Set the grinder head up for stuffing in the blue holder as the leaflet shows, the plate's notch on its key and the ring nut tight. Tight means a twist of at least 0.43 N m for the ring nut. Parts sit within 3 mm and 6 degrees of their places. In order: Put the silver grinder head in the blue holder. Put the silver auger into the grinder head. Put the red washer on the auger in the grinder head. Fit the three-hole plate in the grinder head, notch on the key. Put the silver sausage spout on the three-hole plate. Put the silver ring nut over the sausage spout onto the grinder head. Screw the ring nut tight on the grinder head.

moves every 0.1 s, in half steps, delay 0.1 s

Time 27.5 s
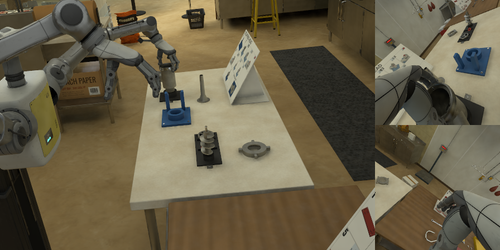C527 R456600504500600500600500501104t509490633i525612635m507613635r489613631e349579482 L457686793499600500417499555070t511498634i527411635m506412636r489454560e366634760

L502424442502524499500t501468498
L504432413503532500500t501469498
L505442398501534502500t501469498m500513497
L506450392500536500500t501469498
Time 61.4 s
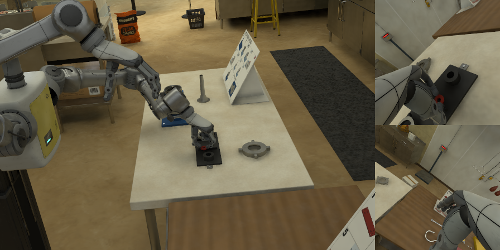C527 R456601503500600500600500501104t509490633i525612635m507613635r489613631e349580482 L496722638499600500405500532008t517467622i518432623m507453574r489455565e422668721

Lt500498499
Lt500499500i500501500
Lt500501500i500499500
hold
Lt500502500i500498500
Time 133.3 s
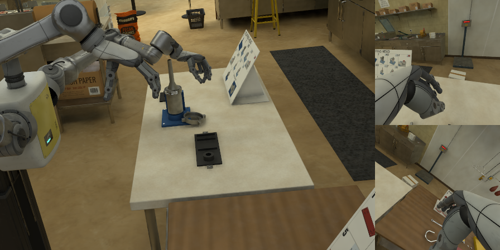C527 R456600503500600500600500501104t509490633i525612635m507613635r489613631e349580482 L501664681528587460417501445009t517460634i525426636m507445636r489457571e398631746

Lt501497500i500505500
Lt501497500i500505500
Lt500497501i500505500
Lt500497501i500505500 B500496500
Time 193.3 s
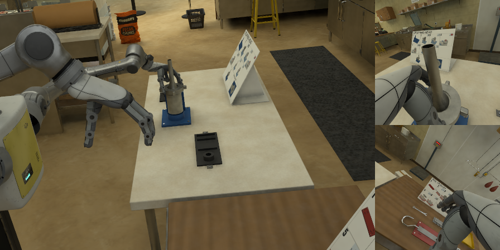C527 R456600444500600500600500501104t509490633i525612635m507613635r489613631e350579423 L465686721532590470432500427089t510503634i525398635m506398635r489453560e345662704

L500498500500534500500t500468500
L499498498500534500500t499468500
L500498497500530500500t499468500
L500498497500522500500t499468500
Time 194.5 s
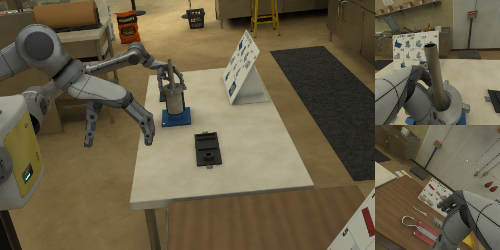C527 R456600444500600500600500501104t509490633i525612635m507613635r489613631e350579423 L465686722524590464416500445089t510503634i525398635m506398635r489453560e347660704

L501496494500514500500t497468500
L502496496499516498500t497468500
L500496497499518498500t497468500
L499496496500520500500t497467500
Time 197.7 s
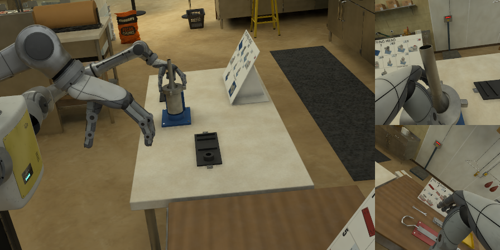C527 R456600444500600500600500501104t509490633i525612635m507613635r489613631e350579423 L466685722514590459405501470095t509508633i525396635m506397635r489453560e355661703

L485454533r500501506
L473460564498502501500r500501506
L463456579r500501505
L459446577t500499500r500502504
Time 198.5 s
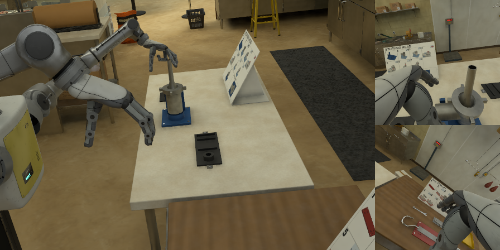C527 R456600444500600500600500501104t509490633i525612635m507613635r489613631e350580423 L455665744513590458404500471104t509510633i525392636m506388635r489457571e362647703

L487478512
hold
hold
L498496497
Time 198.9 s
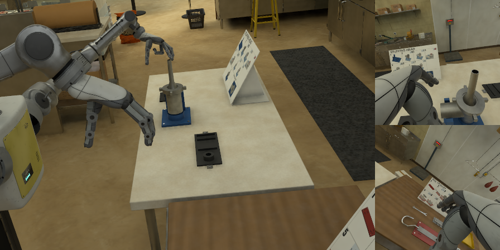C527 R456600444500600500600500501104t509490633i525612635m507613635r489613631e350579423 L452660747513590458404500471104t509510633i525392636m506388635r489457571e364643702

hold
hold
hold
hold
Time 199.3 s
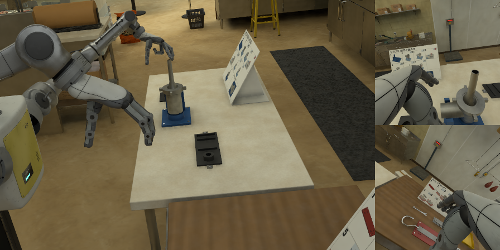C527 R456600444500600500600500501104t509490633i525612635m507613635r489613631e350580423 L452660747513590458404500471104t509510633i525392636m506388635r489457571e364643702

hold
hold
hold
hold
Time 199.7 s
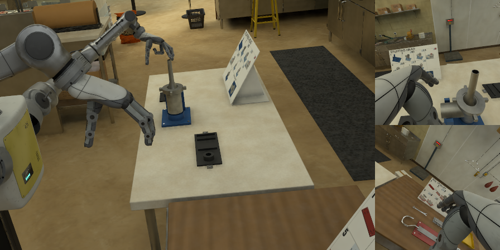C527 R456600444500600500600500501104t509490633i525612635m507613635r489613631e350580423 L452660747513590458404500471104t509510633i525392636m506388635r489457571e364643702

hold
hold
hold
hold
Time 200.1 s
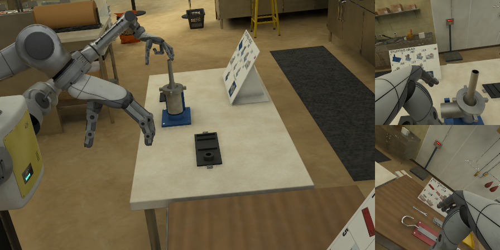C527 R456600444500600500600500501104t509490633i525612635m507613635r489613631e350580423 L452660747513590458404500471104t509510633i525392636m506388635r489457571e364643702

done
